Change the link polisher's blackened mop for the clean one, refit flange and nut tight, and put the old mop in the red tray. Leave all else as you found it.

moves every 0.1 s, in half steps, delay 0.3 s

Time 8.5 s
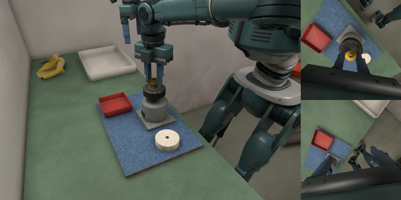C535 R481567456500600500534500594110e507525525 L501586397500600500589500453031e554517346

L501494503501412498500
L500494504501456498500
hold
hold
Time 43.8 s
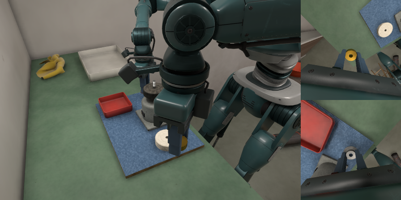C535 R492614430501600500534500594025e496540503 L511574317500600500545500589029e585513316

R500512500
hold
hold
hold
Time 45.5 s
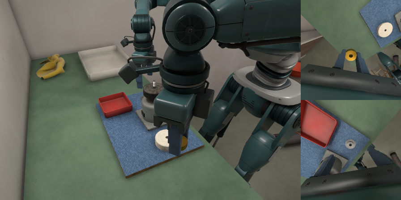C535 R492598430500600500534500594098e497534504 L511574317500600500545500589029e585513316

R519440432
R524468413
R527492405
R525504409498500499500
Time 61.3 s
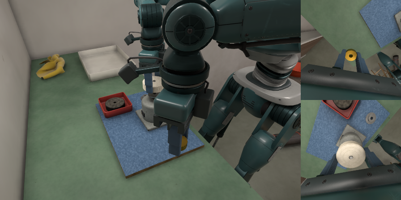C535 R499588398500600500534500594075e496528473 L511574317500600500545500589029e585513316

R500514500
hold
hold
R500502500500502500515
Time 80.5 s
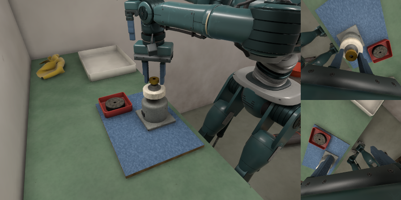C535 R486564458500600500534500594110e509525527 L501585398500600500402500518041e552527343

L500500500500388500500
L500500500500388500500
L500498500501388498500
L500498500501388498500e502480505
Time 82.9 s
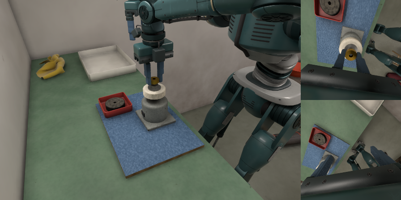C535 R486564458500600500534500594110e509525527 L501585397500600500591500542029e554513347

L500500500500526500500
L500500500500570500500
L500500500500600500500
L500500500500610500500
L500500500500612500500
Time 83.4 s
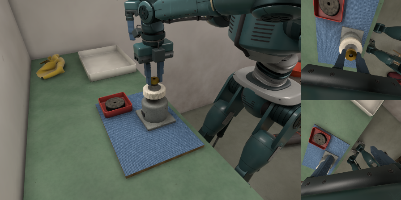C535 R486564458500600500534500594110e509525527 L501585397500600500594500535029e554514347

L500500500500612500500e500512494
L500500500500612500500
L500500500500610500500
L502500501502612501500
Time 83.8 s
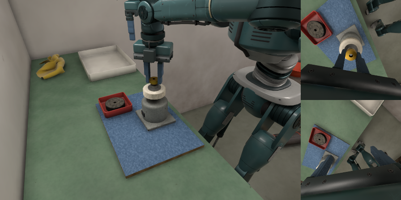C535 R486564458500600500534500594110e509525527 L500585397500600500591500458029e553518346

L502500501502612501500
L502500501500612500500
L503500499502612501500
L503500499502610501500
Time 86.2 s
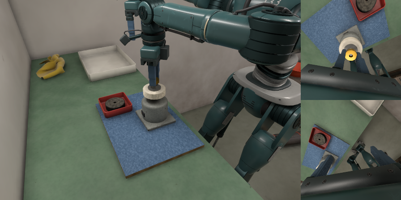C535 R486564458500600500534500594110e509525527 L501585398500600500529500596029e552532343

hold
L500500500502492501500e500492500
L500500500500454500500
L500500500500412500500
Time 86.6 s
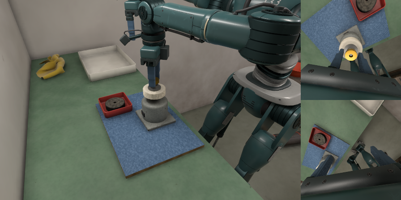C535 R486564458500600500534500594110e509525527 L501585398500600500530500596041e552532343

L500500500500392500500
L501500498500388500500
L500500500501388498500
L500500500501388498500
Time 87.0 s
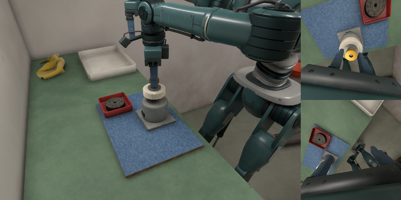C535 R486564458500600500534500594110e509525527 L501585398500600500496500600041e552530343

L500500500500388500500
L500500500500388500500
L500500500500390500500
L498500499498388499500e500484504
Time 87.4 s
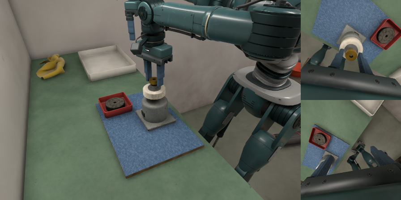C535 R486564458500600500534500594110e509525528 L501585398500600500417500555041e552529343

L500500500498388499500
L500498500500390500500
L500500500500388500500
L501500498500388500500
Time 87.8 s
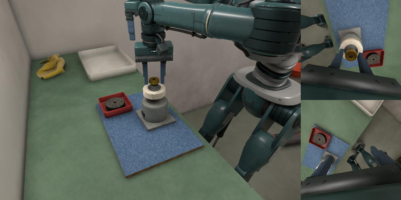C535 R486564458500600500534500594110e509525528 L501585397500600500403500476041e552526344

L500500500500388500500
L500500500500388500500
L500500500500388500500e503482503
L500500500500388500500
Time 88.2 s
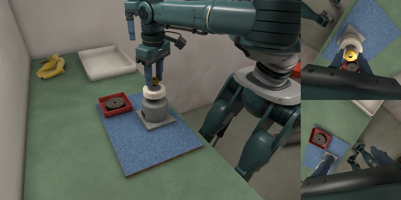C535 R486564458500600500534500594110e509525528 L501585397500600500444500417041e553525344

L499500502501390498500
L499500502501390498500
L500500500498388499500
L500498500498386499500
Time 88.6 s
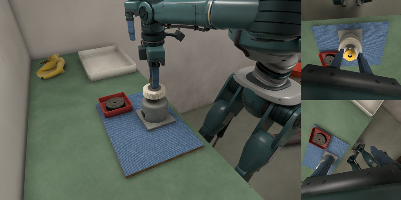C535 R486564458500600500534500594110e509525528 L501585397500600500524500403041e553521344

L500498500500388500500
L500500500500388500500
L500502500500388500500e503476510
L499500502500396500500
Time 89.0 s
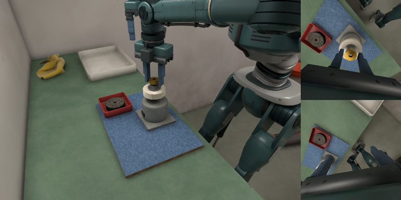C535 R486564458500600500534500594110e509525527 L501585397500600500588500453041e553519346

L500500500500434500500
hold
hold
hold
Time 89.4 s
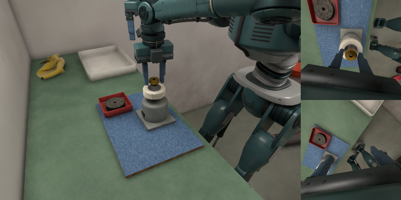C535 R486564458500600500534500594110e509525527 L501585397500600500595500533041e554514347

L500498500500500500460
hold
L500500500
hold
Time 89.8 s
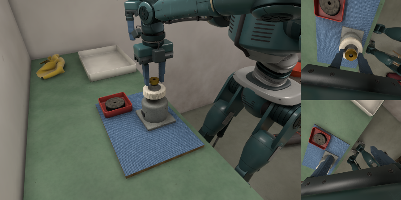C535 R486564458500600500534500594110e509525528 L501585397500600500591500542041e554514347

hold
hold
L500500500500508500500
L500500500500546500500
L500500500500588500500
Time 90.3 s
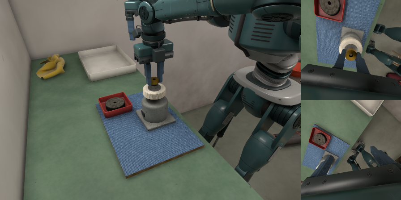C535 R486564458500600500534500594110e509525528 L501585397500600500591500542029e554513347

L500500500500608500500
L500500500500610500500
L500500500500612500500
L500500500500612500500
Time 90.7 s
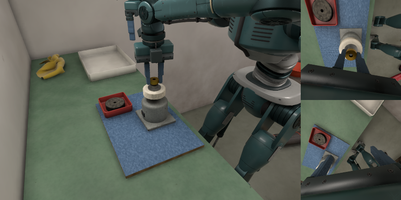C535 R486564458500600500534500594110e509525528 L501585397500600500600500509029e554515347

L500500500500610500500
L500500500500610500500
L500500500500612500500
L502500501502614501500
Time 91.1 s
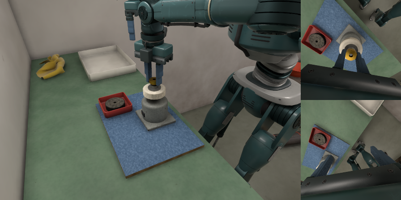C535 R486564458500600500534500594110e509525528 L500585397500600500573500432029e553520345

L502500501502612501500
L502500501500610500500
L503500499502612501500
L503500499502612501500
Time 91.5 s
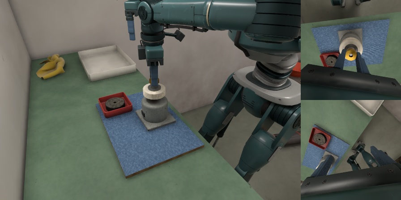C535 R486564458500600500534500594110e509525528 L500585398500600500499500400029e553523344

L503500499500610500500e501504498
L501500498500610500500
L501500498500612500500
L501500498500612500500
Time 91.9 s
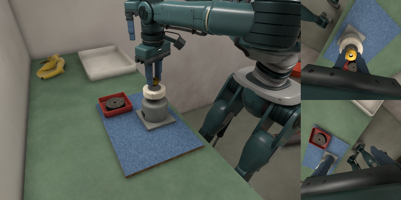C535 R486564458500600500534500594110e509525528 L500585398499600500425499434029e552526344

L501500498500610500500
L501500498500612500500
L501500498500612500500
L501500498502612501500
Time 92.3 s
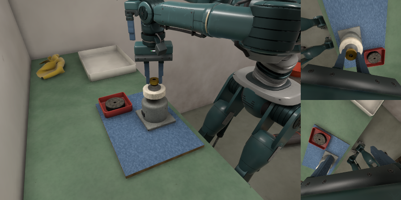C535 R486564458500600500534500594110e509525527 L501585398500600500402500521029e552528343

L501500498502612501500
L501500498500610500500
L501500498502610501500
L501500498502604501500
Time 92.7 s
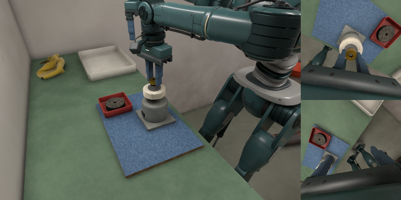C535 R486564458500600500534500594110e509525527 L501585398500600500442500581029e552530343

L500500500500566500500
hold
L500500500502504501500
hold
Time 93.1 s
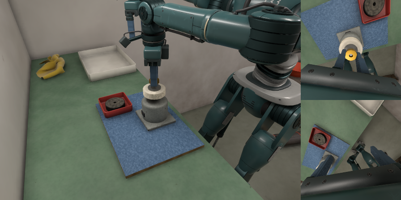C535 R486564458500600500534500594110e509525527 L501585398500600500519500598029e552532343

hold
L500500500500500500512
hold
hold
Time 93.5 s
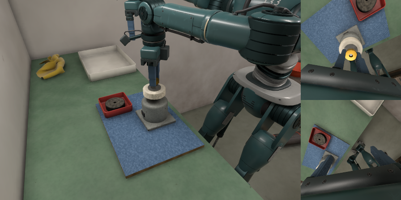C535 R486564458500600500534500594110e509525527 L501585398500600500529500596029e552532343

hold
L500500500503492499500
L500500500501454498500e503492499
L500500500500412500500
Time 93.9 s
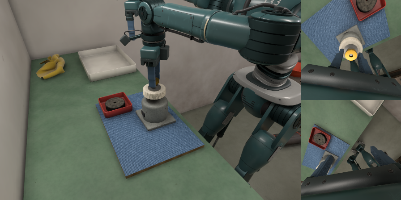C535 R486564458500600500534500594110e509525527 L501585398500600499530501596041e552532343

L500500500499392502500
L500500500500388500500
L500500500501388498500
L500500500500388500500
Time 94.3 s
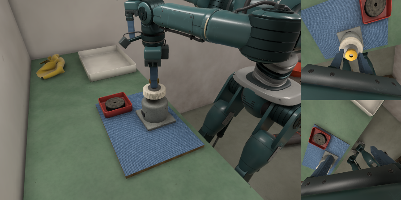C535 R486564458500600500534500594110e509525527 L501585398500600500497500600041e552531343

L498500499498388499500
L498500499498388499500
L500500500500388500500
L500500500500388500500e502486501
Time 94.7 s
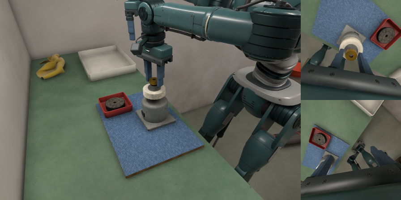C535 R486564458500600500534500594110e509525527 L501585398500600500423500564041e552529343

L501500498500390500500
L500500500500388500500
L500500500500388500500
L500500500500388500500
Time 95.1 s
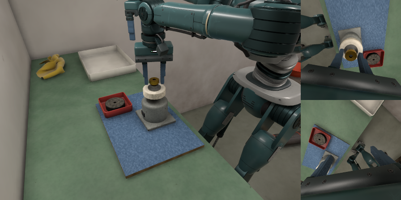C535 R486564458500600500534500594110e509525527 L501585397500600500401500486041e552527343

L500500500500388500500
L500500500500388500500
L500500500500390500500e503482503
L500500500501388498500
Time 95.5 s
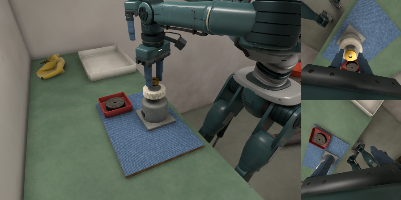C535 R486564458500600500534500594110e509525527 L501585397500600500444500417041e553525343

L500500500501390498500
L499498502498388499500
L500500500498388499500
L500500500500390500500
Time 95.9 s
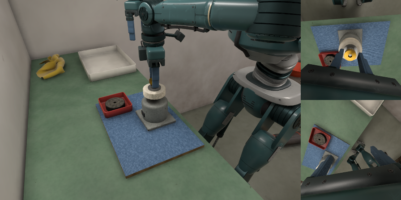C535 R486564458500600500534500594110e509525527 L501585397500600500524500403041e553522344

L500500500500390500500
L500500500500388500500
L499500502501388498500e503476510
L499498502501396498500
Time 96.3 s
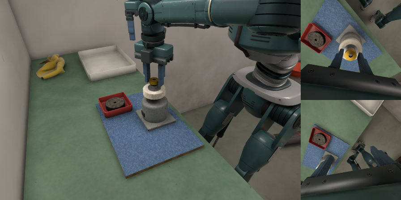C535 R486564458500600500534500594110e509525527 L501585397500600500588500453041e553519345

L500500500500436500500
L501500498500478500500
hold
hold
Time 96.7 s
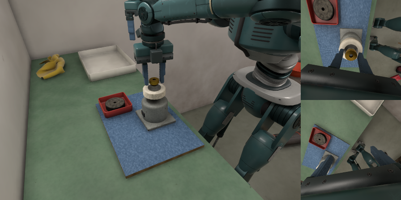C535 R486564458500600500534500594110e509525527 L501585397500600500595500532041e554515347

L499500502500500500460
hold
hold
hold
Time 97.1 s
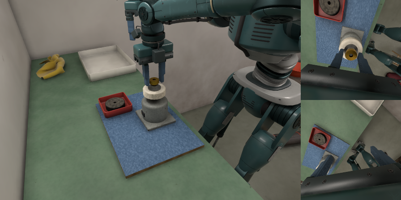C535 R486564458500600500534500594110e509525528 L501585397500600500591500542041e554514347

L500500500500508500500
L500500500500548500500
L500502500500588500500
L500502500500608500500
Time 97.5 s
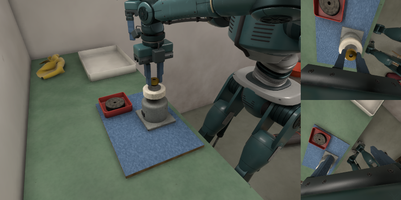C535 R486564458500600500534500594110e509525528 L501585397500600500591500542029e554514347

L500502500499612502500
L500502500499612502500
L500500500502610501500
L500500500502612501500
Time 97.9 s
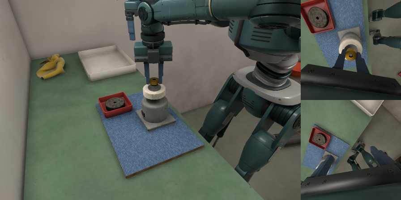C535 R486564458500600500534500594110e509525528 L501585397501600500599499489029e553517346

L500502500502612501500
L500502500502610501500
L500502500502612501500
L500502500502614501500
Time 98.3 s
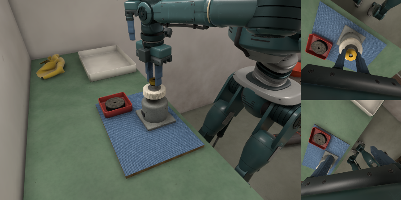C535 R486564458500600500534500594110e509525528 L501585397500600499558499418029e553521345

L500502500502612501500
L500502500502612501500
L500502500502612501500
L500502500503612499500
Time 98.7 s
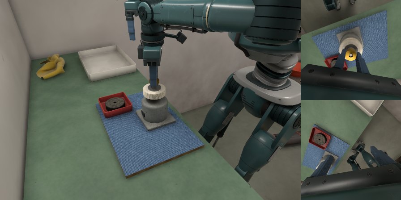C535 R486564458500600500534500594110e509525528 L500585398500600499478499402029e552524344

L500502500503612499500e501506496
L500502500503612499500
L500502500503612499500
L500502500503612499500
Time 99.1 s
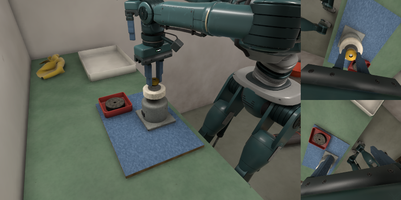C535 R486564458500600500534500594110e509525528 L500585398499600499413499450029e552527344

L502502501503612499500
L503502499501610498500
L503502499501612498500
L503502499501612498500
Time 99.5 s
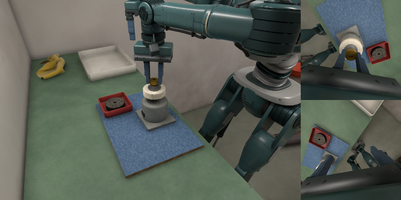C535 R486564458500600500534500594110e509525528 L501585398499600500405499532029e552528343

L503502499501612498500
L501502498501612498500
L501502498500606500500
L501502498500564500500
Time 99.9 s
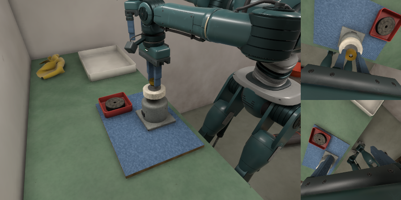C535 R486564458500600500534500594110e509525528 L501585398500600500460500592029e552531343

L503500499501522498500
hold
hold
L503500499500500500512
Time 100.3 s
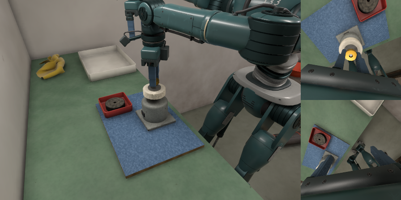C535 R486564458500600500534500594110e509525528 L501585398500600500528500596029e552532343

hold
hold
L499500502
L497500501501492498500
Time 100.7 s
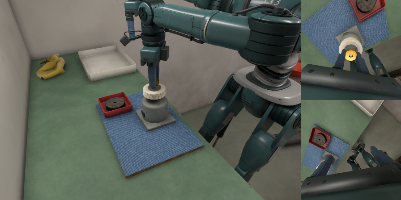C535 R486564458500600500534500594110e509525527 L501585398500600500530500595029e552532343

L500500500501454498500
L500500500500412500500e503488499
L500500500500390500500
L500500500500388500500
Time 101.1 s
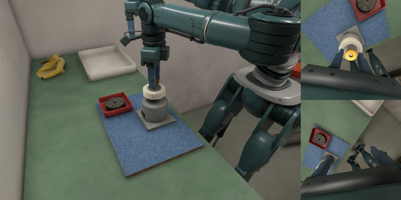C535 R486564458500600500534500594110e509525527 L501586398500600500528500596041e552532343

L498500499500388500500
L498500499498388499500
L500500500498388499500
L500500500500390500500
